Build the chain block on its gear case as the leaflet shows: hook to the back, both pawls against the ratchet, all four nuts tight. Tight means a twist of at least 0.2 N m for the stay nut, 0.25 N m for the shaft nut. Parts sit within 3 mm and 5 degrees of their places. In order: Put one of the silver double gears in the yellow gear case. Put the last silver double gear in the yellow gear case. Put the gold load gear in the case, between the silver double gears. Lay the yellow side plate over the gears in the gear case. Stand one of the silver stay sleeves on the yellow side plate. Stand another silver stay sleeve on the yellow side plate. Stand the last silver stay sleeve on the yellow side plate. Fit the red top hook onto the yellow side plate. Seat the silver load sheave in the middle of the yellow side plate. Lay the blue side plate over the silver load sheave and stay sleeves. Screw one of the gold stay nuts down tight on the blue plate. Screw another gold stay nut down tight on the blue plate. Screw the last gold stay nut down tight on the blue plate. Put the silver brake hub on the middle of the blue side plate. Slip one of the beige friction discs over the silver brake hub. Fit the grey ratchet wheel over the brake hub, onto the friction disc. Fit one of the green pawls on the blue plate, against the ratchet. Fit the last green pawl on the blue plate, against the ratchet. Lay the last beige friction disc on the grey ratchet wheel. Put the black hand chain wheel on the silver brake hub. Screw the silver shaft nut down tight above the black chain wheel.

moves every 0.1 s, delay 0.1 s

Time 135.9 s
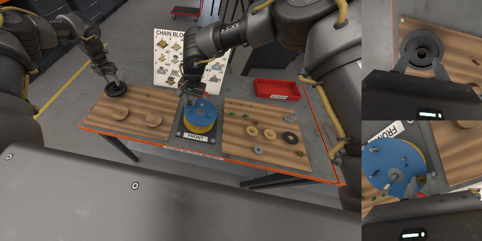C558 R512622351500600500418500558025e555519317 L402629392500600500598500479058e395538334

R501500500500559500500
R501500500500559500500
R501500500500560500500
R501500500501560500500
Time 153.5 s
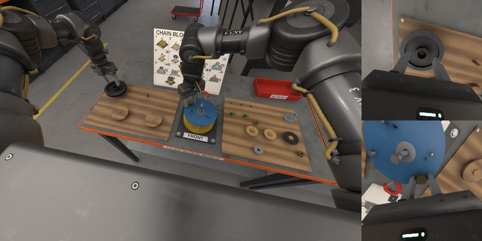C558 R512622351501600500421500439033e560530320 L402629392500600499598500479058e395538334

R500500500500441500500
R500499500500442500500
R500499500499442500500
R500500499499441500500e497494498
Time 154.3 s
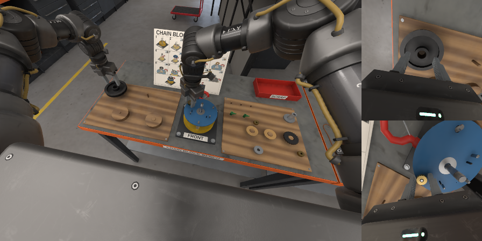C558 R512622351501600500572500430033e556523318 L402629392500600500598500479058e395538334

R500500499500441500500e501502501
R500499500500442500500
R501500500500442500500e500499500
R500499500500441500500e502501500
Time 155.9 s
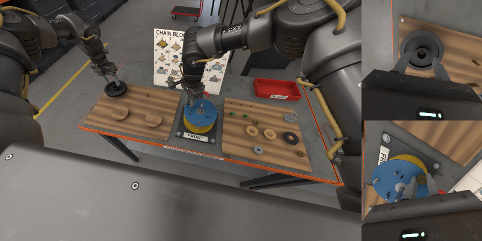C558 R512622351500600500450500587025e557522318 L402629392500600500598500479058e395538334

hold
hold
hold
R500500500500521500500
R500500500500542500500
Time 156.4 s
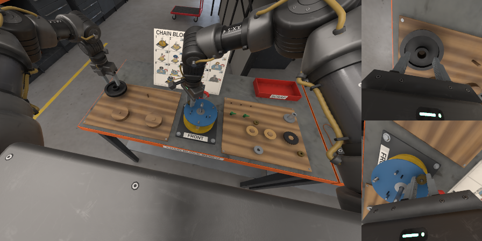C558 R512622351500600500458500591025e557523318 L402629392500600500598500479058e395538334

R500500500500554500500
R500500500500556500500
R500500500500556500500
R500500500500555500500
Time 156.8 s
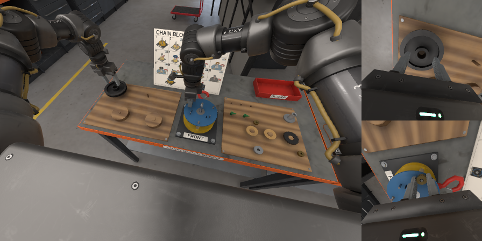C558 R512622351501600500521500598025e559527319 L402629392500600500598500479058e395538334

R500500500500555500500
R500500500501555500500e503509502
R500500500501555500500e503505501
R500500500501556500500e500499500
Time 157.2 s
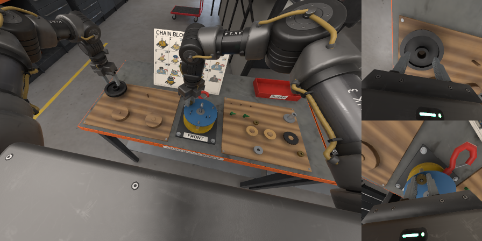C558 R512623351500600500588500548025e561533321 L402629392500600500598500479058e395538334

R500500500501555500500e500497499
R500500500500555500500e501497499
R500500500500556500500
R500500500500556500500e501500500
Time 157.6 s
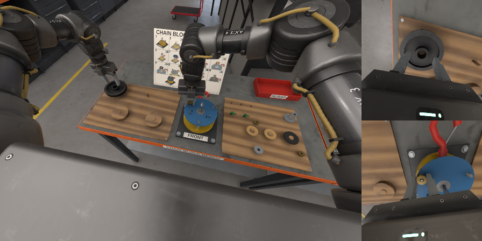C558 R512622351500600500599500483025e561531320 L402629392500600500598500479058e395537334

R500500500500555500500e498498500
R500500500500555500500e499498500
R501500500501555500500e500499500
R501500500500556500500
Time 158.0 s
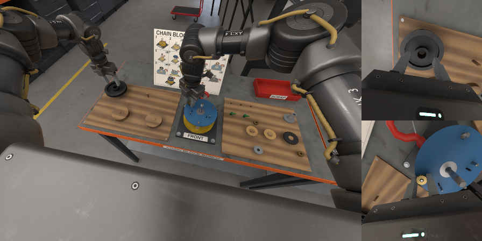C558 R512623351500600500560500420025e561532321 L402629392500600500598500479058e395538334

R501499500500556500500e500500500
R500500500500556500500e499500500
R500500500500556500500e497498500
R499500500500553500500e498500500
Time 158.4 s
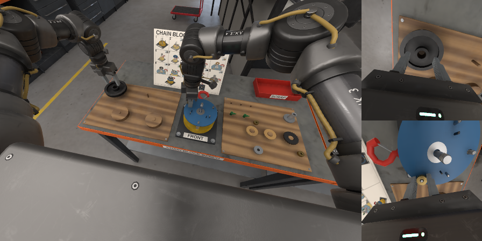C558 R512623351500600500479500402025e561532321 L402629392500600500598500479058e395538334

R500499500500535500500
hold
R501499500500503500500
hold
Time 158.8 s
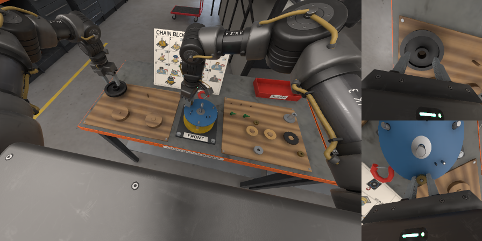C558 R512622351500600500451500413024e561532320 L402629392500600499598500479058e395538334

hold
R501500500500522500500e499499500
R501500500500544500500e500500500
R500500500501556500500e500500500
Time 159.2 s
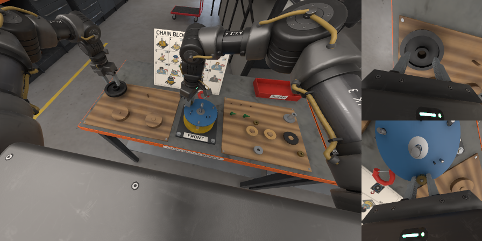C558 R512623351500600500436500423025e561532321 L402629392500600500598500479058e395538334

R500500500501554500500e501501500
R500500500500536500500
hold
hold
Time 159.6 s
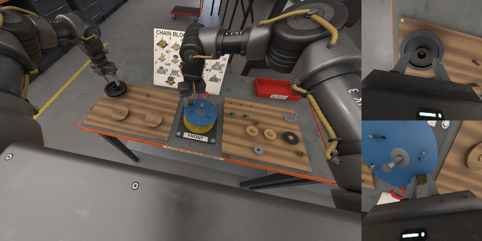C558 R512622351500600500404500473024e561532321 L402629392500600500598500479058e395538334

hold
R501500500500500500512
hold
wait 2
R500498499
